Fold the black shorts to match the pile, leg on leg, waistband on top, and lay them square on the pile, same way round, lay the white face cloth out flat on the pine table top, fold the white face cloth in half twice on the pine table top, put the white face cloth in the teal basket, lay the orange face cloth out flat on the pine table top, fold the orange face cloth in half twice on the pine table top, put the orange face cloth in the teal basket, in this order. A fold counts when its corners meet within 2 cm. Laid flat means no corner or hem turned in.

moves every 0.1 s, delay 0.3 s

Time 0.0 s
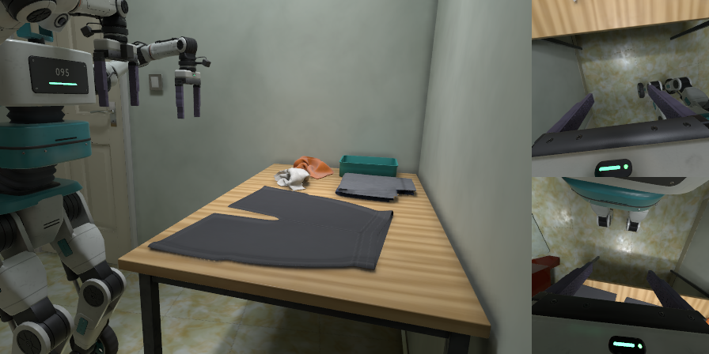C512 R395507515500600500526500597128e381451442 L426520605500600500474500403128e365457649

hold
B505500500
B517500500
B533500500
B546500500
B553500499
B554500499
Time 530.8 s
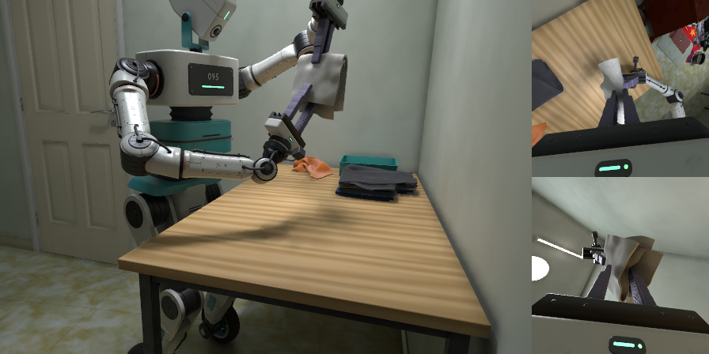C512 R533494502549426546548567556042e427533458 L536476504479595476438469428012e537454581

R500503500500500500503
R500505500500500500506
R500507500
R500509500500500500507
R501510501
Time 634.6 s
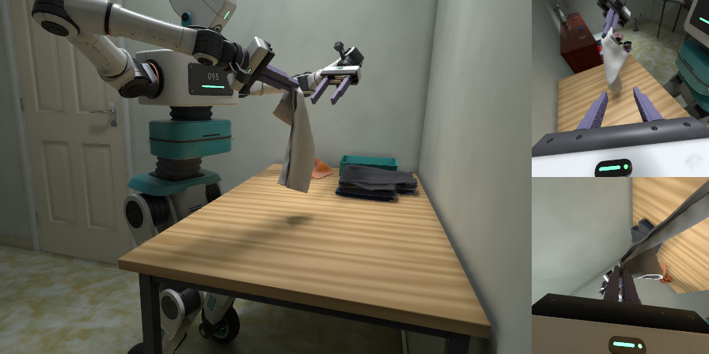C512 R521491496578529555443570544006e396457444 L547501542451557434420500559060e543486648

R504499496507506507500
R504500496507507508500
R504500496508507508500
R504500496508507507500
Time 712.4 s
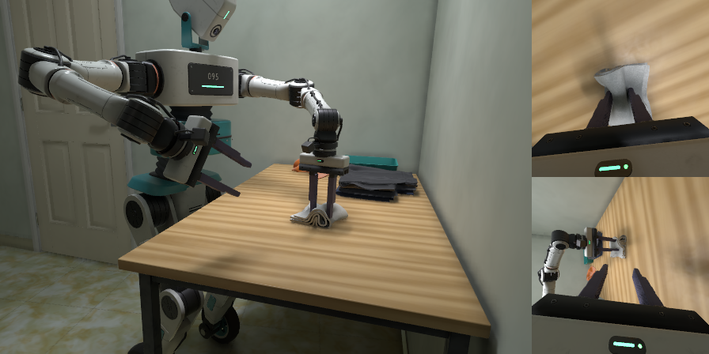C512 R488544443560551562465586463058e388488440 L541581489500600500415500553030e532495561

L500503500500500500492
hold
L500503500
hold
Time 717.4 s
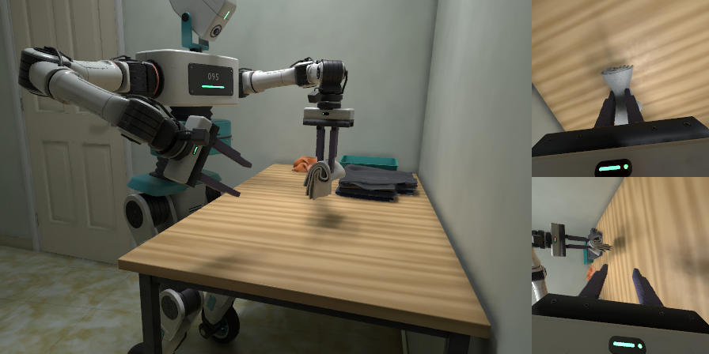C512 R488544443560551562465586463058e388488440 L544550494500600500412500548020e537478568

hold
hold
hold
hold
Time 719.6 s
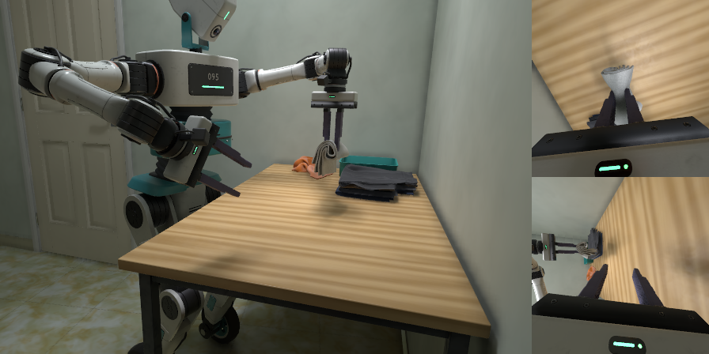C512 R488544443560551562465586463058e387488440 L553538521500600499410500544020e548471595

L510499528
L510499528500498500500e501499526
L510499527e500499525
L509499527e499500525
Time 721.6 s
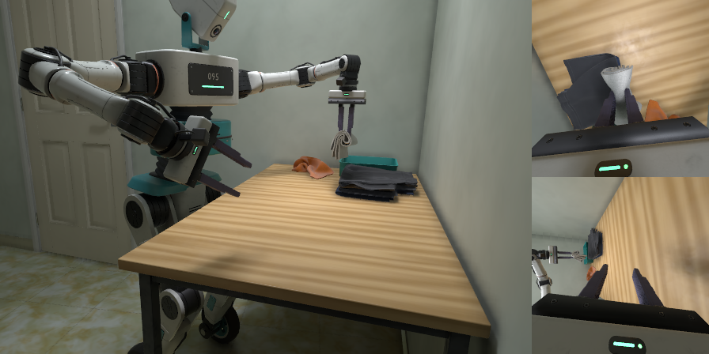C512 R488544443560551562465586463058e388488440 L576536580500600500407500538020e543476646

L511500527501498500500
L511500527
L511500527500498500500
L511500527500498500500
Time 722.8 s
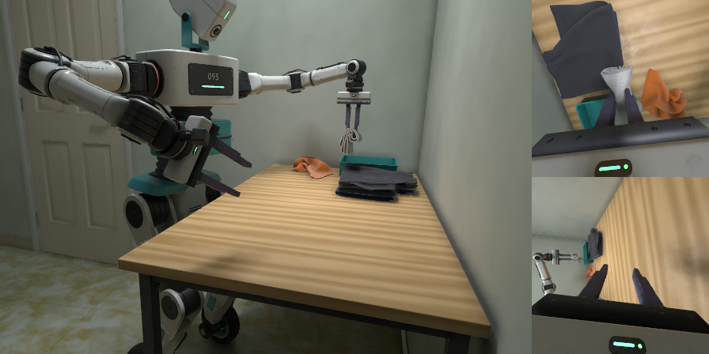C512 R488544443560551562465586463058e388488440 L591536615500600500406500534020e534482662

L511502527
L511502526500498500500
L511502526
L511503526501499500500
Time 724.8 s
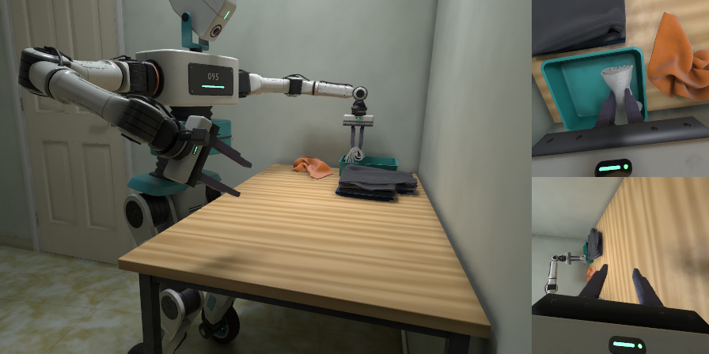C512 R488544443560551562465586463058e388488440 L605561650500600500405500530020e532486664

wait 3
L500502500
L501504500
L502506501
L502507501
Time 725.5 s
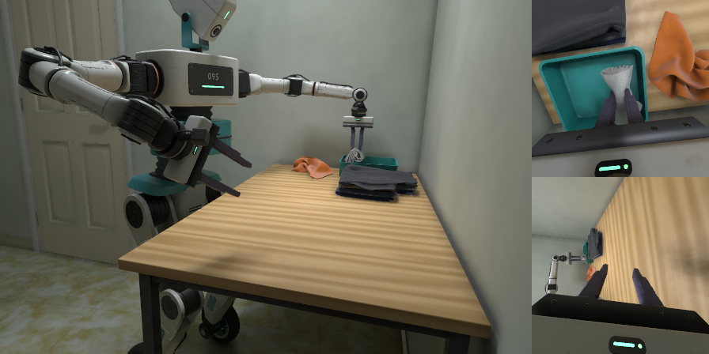C512 R488544443560551562465586463058e388488440 L605562650500600500405500530020e532486664

L504507500
L506506498499500499500
L507505498499499498500
L507504498500499498500
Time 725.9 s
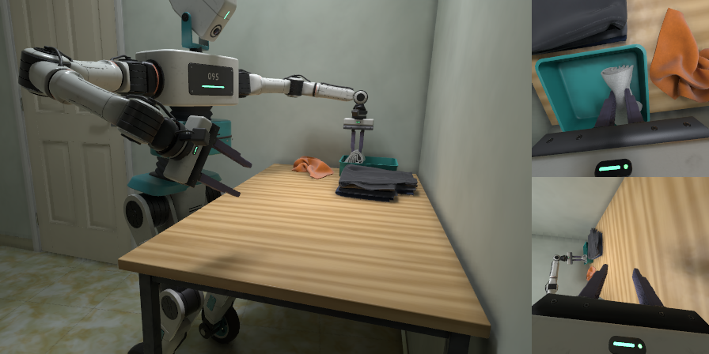C512 R488544443560551562465586463058e388488440 L606565650500600500405500530020e533486664

L508503497500500498500
L508503497
L508502497499499499500
L509502498499499498500
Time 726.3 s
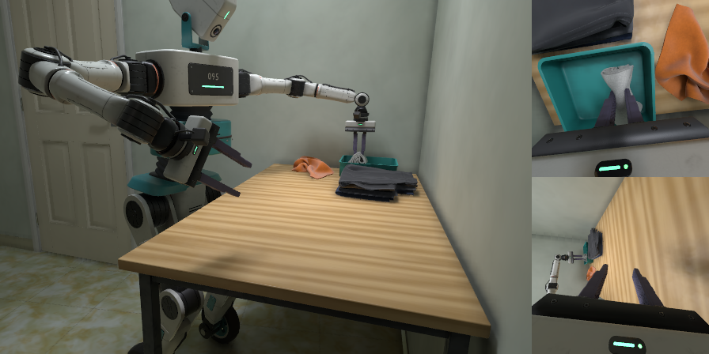C512 R488544443560551562465586463058e388488440 L609567649502600500405502530020e534487662

L509503497
L508503497500500498500
L508503498500500498500
L508504498500500498500
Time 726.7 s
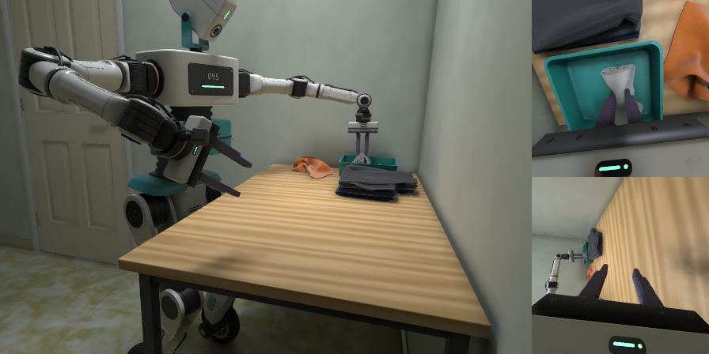C512 R488544443560551562465586463058e388488440 L613568648504600498405504530020e536487659

L508504498499500497500
L508504498499499497500
L508504498499499497500
L508504497499500498490
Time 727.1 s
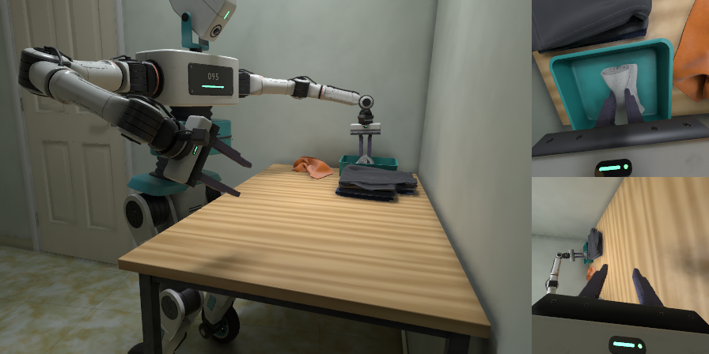C512 R488544443560551562465586463058e388488440 L616570647506600498405507531020e538488656

L508504498499500498500
L508505498500500497500
L507505498500500497500
L507505497
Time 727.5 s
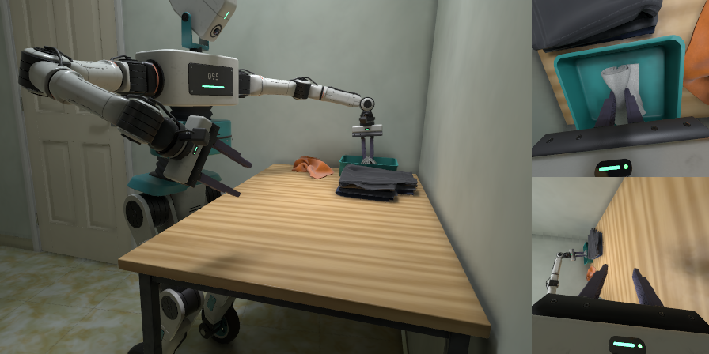C512 R488544443560551562465586463058e388488440 L619572646509599497405510530020e540489655

L507506498499500498500
L507506498
L507505498499500498500
L507506498500500498500
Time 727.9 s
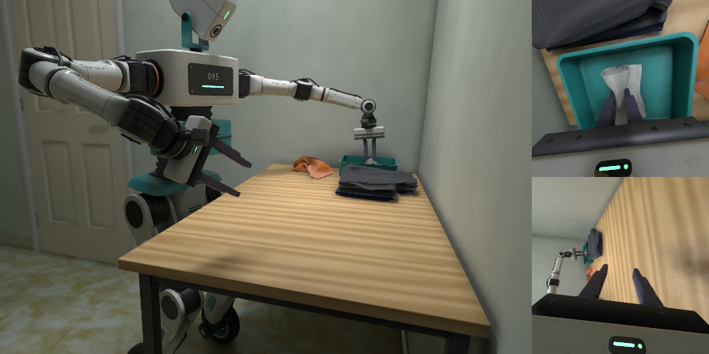C512 R488544443560551562465586463058e388488440 L622574645512599496406513530019e541490652

L505505499500500498500
L504504499
hold
hold
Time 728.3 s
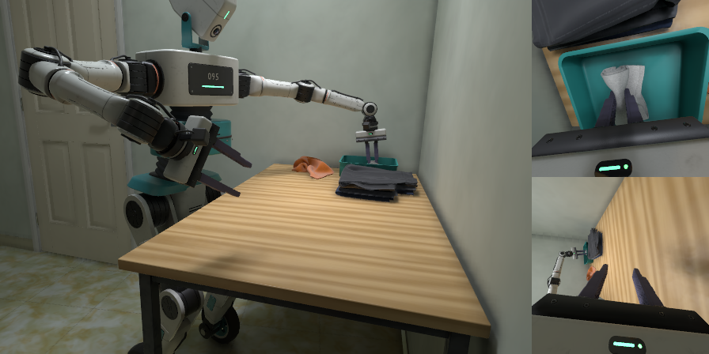C512 R488544443560551562465586463058e388488440 L625577644514599496406515530019e543492649

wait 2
L500502500500500500510
L499503501500500500517
L499503501500500501500
L498502501500500501512
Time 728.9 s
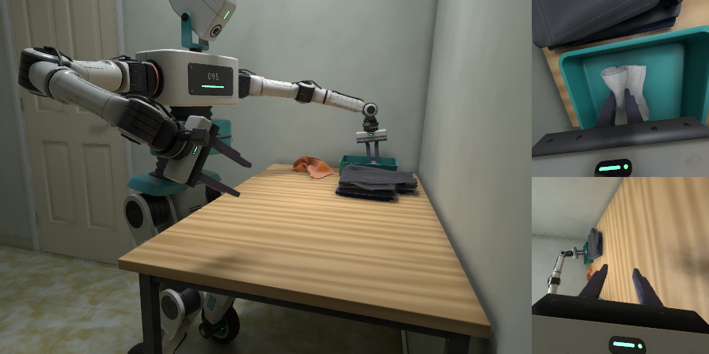C512 R488544443560551562465586463058e388488440 L626577644515599496406515530019e543492648

L498501501
L498501501500500501508
L498502501
L498502500500500501508
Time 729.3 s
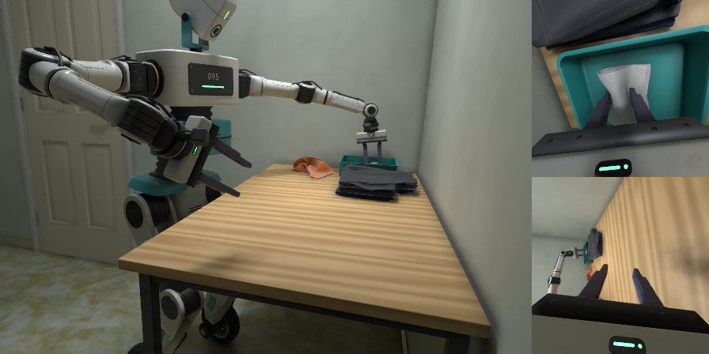C512 R488544443560551562465586463058e388488440 L625578644513599496406514530044e543493648

L498501501
L498501501501500501508
L498501501
L498501500500500501508
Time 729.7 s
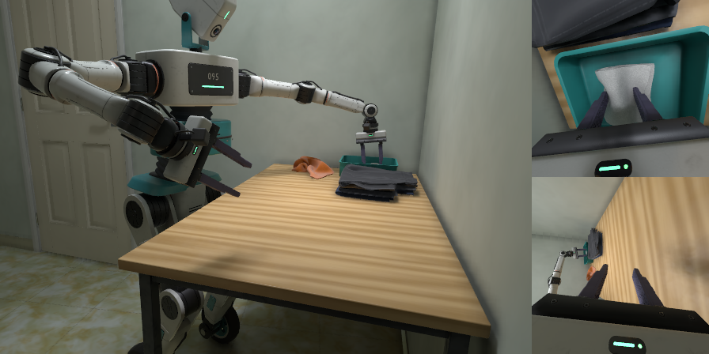C512 R488544443560551562465586463058e388488440 L624578644512599496406513530059e543493648

L498501501500500501500
L498501501500500501508
L498501501500500501500
L498501500500500501508
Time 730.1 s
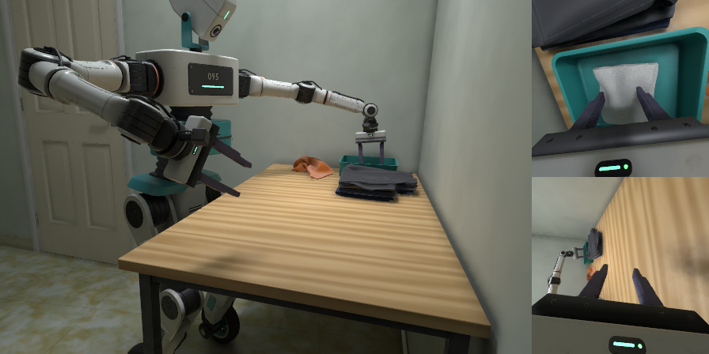C512 R488544443560551562465586463058e388488440 L624578644511599497405511530075e543493648

L498501500501500501500e502497498
hold
L499500500
hold
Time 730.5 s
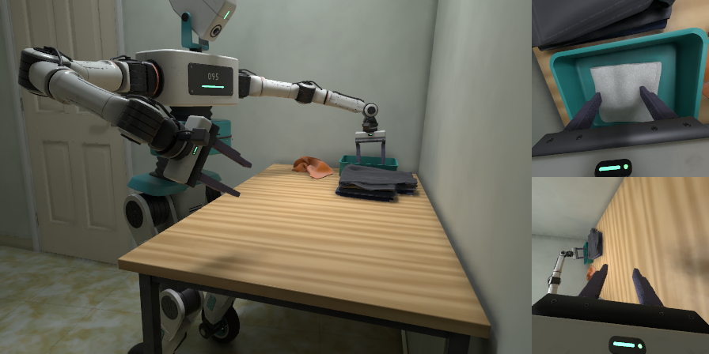C512 R488544443560551562465586463058e388488440 L623578645509600497405510530090e543493647

L500501501
hold
hold
hold
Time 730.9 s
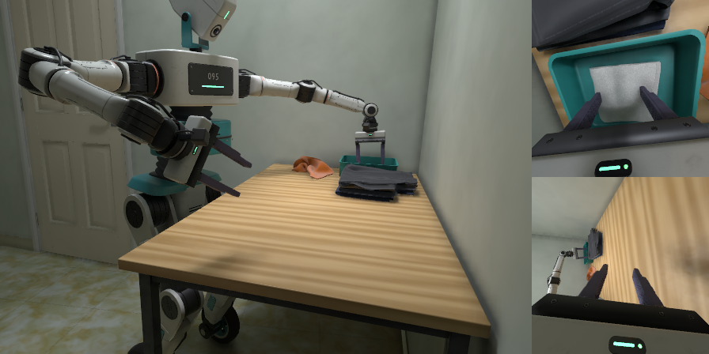C512 R488544443560551562465586463058e388488440 L622578645509600498405509530091e544492647

L500497500
L500492500
L500486500
L501481500499500500495
L501476500498498498500
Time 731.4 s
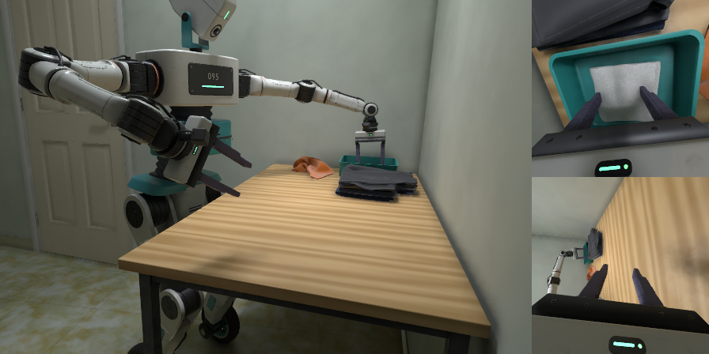C512 R488544443560551562465586463058e388488440 L622577645508600498405509530091e543492647

L501475499498496495486
L502475499497495492500
L504476498495495491492
L505478497495494491500
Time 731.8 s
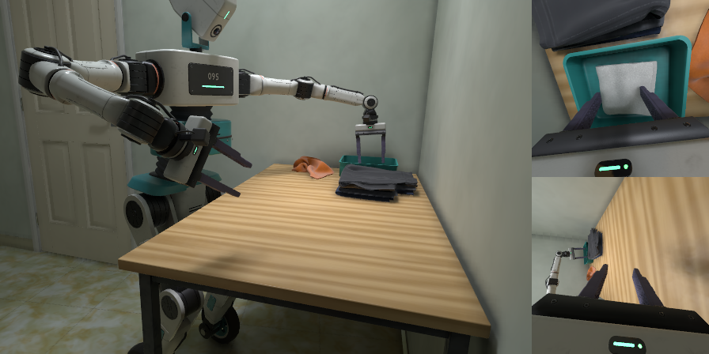C512 R488544443560551562465586463058e388488440 L622568645511599496405511528085e542488651

L506479496495494491494
L507482497496495491500
L506486497497496493500
L505490497498497495500
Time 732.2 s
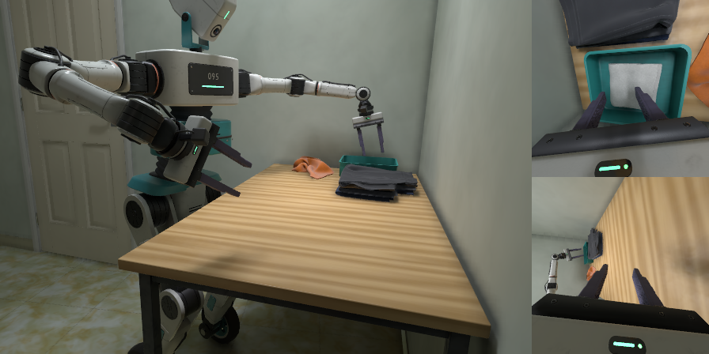C512 R488544443560551562465586463058e388488440 L624558644525597491405526519062e535486662

L504494498498497496500
L502497500
L500499500499500500497
hold
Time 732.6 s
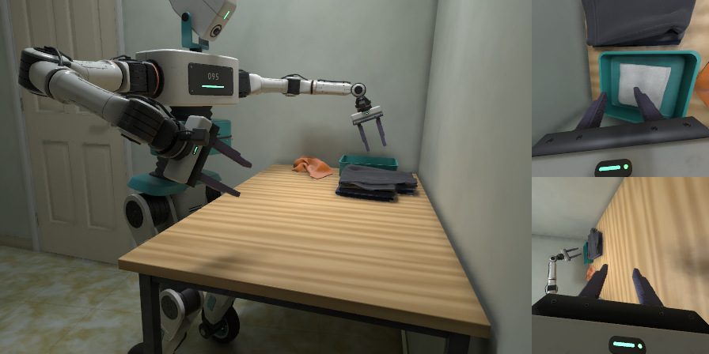C512 R488544443560551562465586463058e388488440 L627552642535593489407536512063e530486666

hold
hold
hold
hold
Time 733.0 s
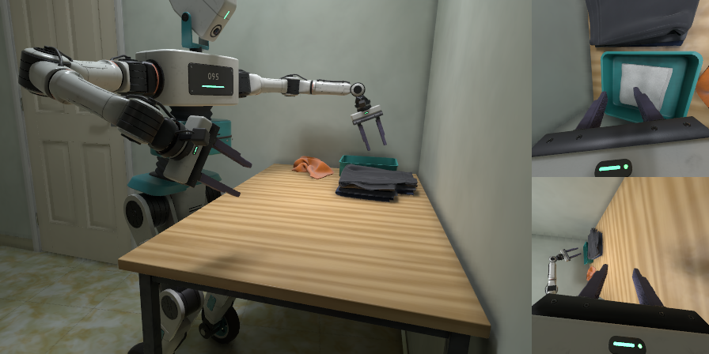C512 R488544443560551562465586463058e388488440 L627552642536593488408537511059e530486667

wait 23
Le500528499
Re499501500 Le502571487
Le511608455
R500499500500500499500
Le500605465
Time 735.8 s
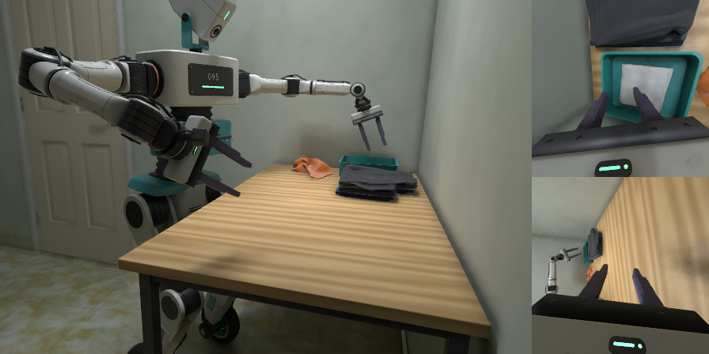C512 R488544443560551562465586463058e387489440 L627553642536593488408537511060e530488667

hold
hold
hold
hold
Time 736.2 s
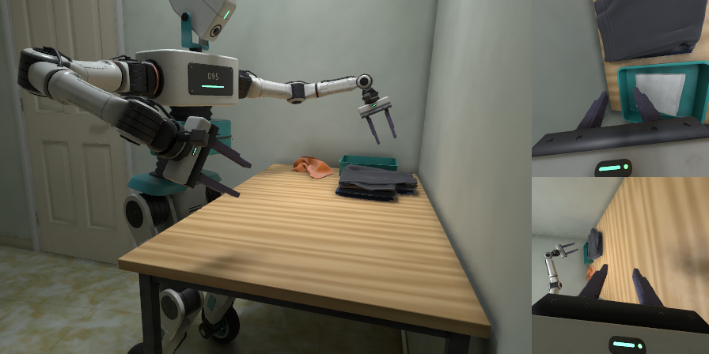C512 R488544443560550562465586464058e387488440 L633542627540591488413542526060e536495659

L482525539
hold
hold
hold
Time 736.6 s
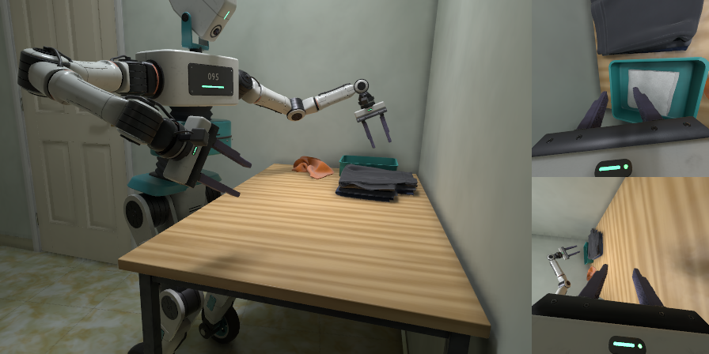C512 R488544443560550562465586463058e387488440 L628550639536592488409538514060e533514655

L499498500499498499500
L496498501498497499500
L492498502496495499500
L489497502495492498500
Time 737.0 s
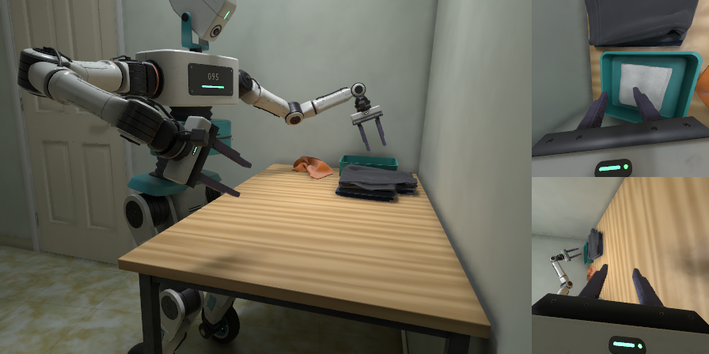C512 R488544443560550562465586463058e387488440 L627552642535593488408537511060e533516655

L486497503493490498500
L484497503492490497500
L484497504492489497500
L484497505492489498500
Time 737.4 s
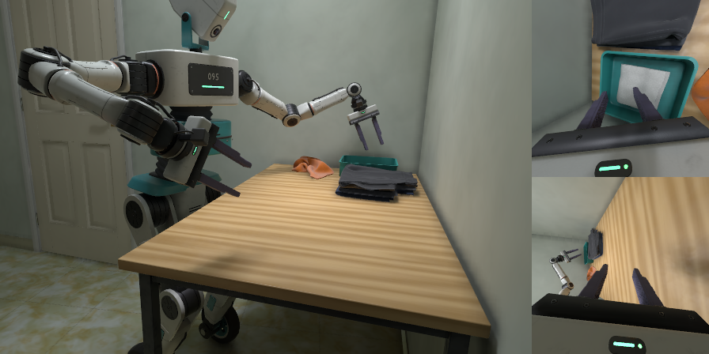C512 R488544443560550562465586463058e387488440 L623551643539591486408539501060e528519658

L484497504492489498500
L484498504492489498500
L484498504492489498500
L485497504492489498500
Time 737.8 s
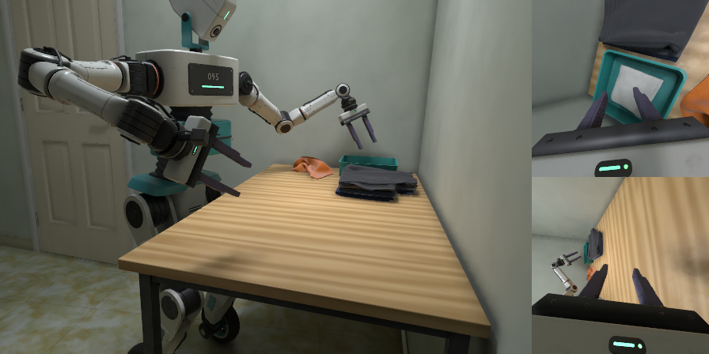C512 R488544443560550562466586463058e387488440 L617549645545587482411542481060e521527660

L485497504492489498500
L485498504492488498500
L484499504492488498500
L484498505492489497500
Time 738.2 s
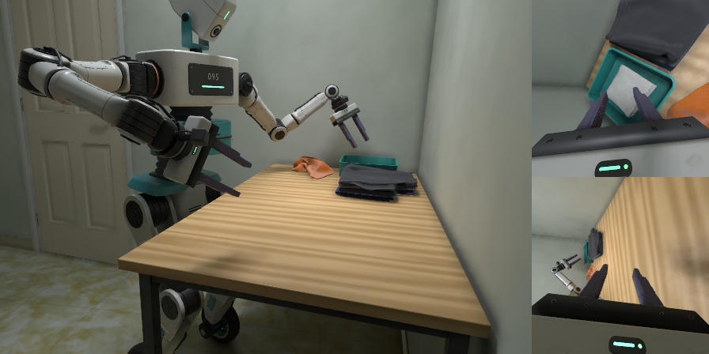C512 R488544443560550562465586463058e387488440 L610548647552583480418542461060e514536658

L485498505492489497500
L486499504492489498500
L486499504492489498500
L485499504492489498500
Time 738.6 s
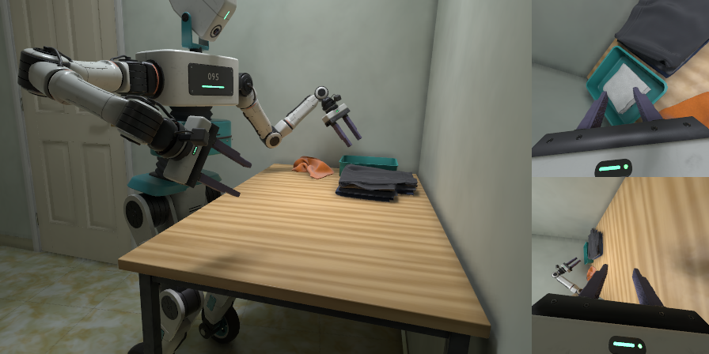C512 R488544443560550562465586463058e387488440 L603547649559578480428539442060e507544655

L485500504492489498500
L486500504491490498500
L486500504490490499500
L486500504489491500500
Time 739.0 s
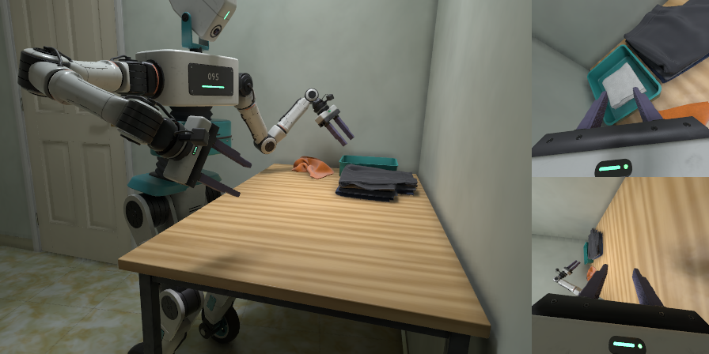C512 R488544443560550562465586463058e387488440 L596546651565573481441534427060e501550650

L486500504489492500500e491505494
L487501505489492501500e488503499
L487501506489492501500e488503499
L486500506489491501500e487504500
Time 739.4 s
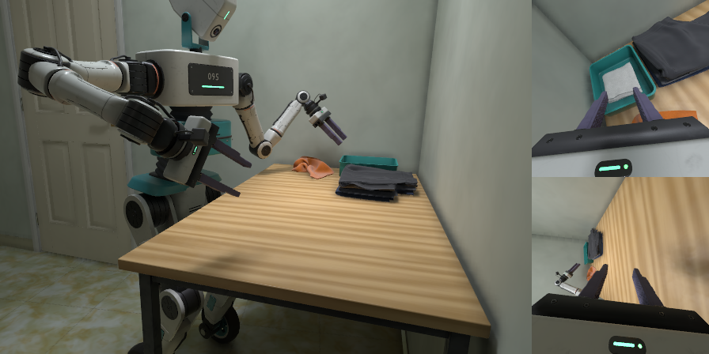C512 R488544443560550562465586463058e387488440 L590546653570569481454522414060e496554644

L486500505488491500500e485503502
L487500505488492500500e487503499
L487500506489492500500e487502499
L487500506489492501500e485502501
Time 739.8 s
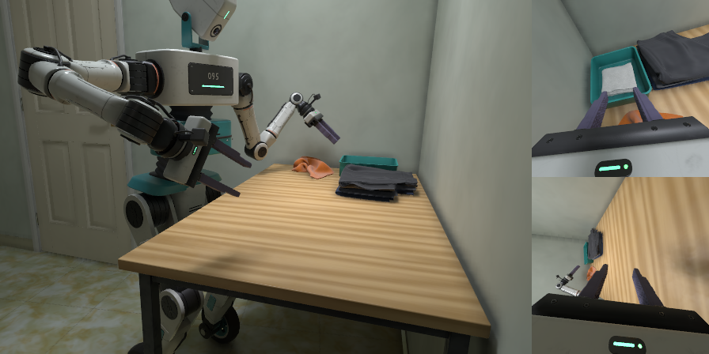C512 R488544443560550562465586463058e387488440 L584546655572566478465507406060e491556644

L487500507489492501500e488503499
L487500507489492501500e492504494
L488500506488491500500e489503496
L488500507488491500500e484502499
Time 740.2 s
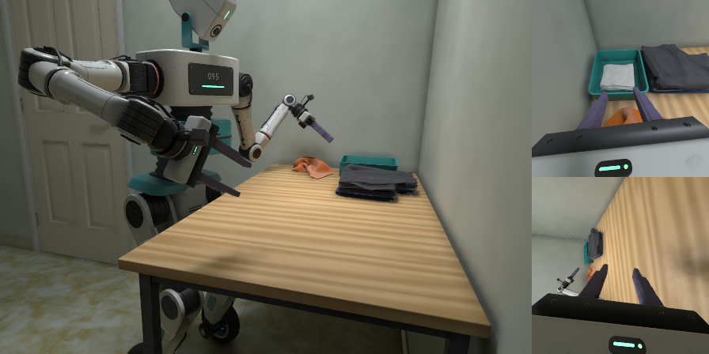C512 R488544443560550562465586463058e387488440 L578546658574563476478490403060e484557644

R500500500 L487500507489492500500e487502498
L488500507489492501500
L488501507489491501500
L488500507489491500500e489502495
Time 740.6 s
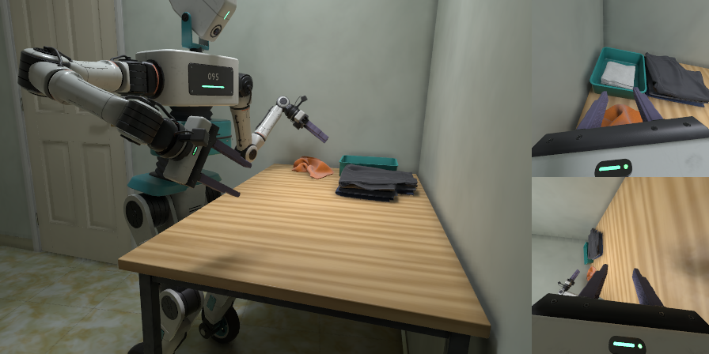C512 R488544443560550562465586463058e387488440 L573546661577559476491472404060e479558642

L488500507488492500500e483500500
L488500508488492500500e487500499
L488501508489492501500e494502494
L489500507489492501500e498502493
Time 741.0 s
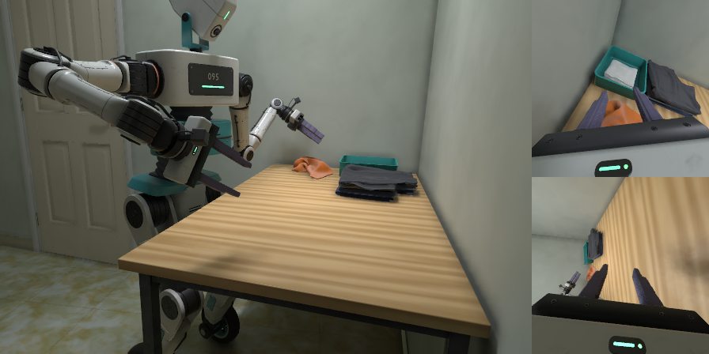C512 R488544443560550562465586463058e387488440 L567546664580556476503457410060e475560640

L491500506490492500500
L492500506492493500500
L494500505494496500500
L496500503496497500500
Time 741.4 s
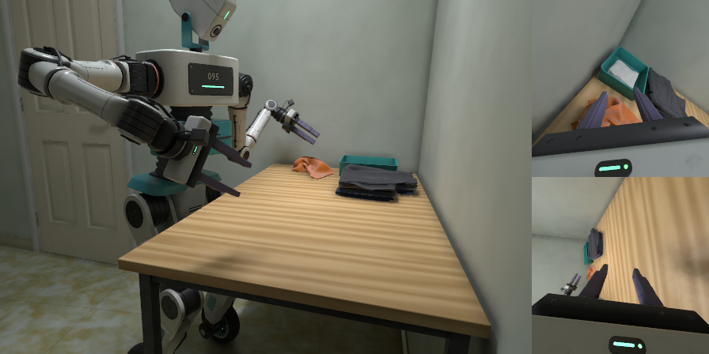C512 R488544443560550562465586463058e387488440 L562546668582552477514442420060e472560638

hold
hold
L500500500
hold
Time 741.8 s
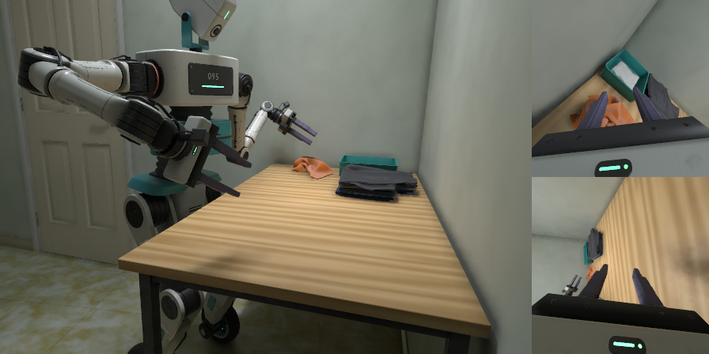C512 R488544443560550562465586463058e387488440 L559546670584550478520434428060e471561636

L499500500499500500500
L496500501
L492500503498500500500
L487501504497499500500e485499501
L482502505496498499500e476498500
